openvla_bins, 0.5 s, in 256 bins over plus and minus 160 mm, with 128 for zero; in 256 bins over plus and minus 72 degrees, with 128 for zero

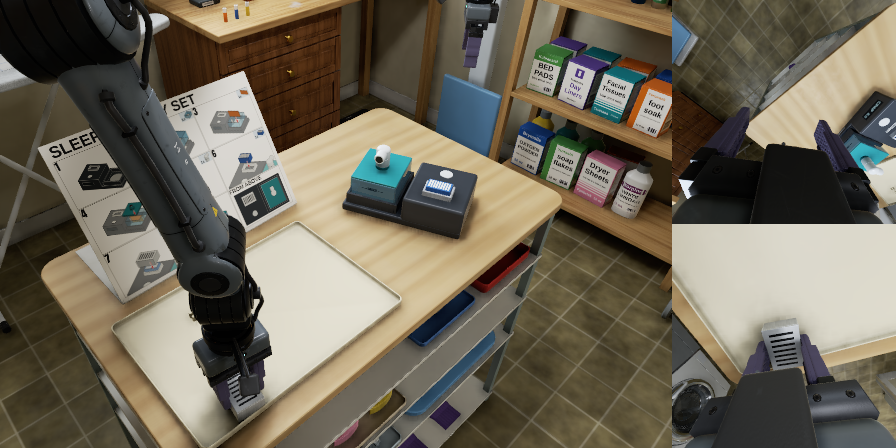R -144 247 802, -1 76 65, 82 -37 44, 45. L 319 -408 1275, -1 76 65, -15 64 -75, 94. Base. Camera 742, 1 -76 -65

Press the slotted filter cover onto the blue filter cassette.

129 120 122 128 128 128 94 128 128 128 128 128 128 255 128 128 128
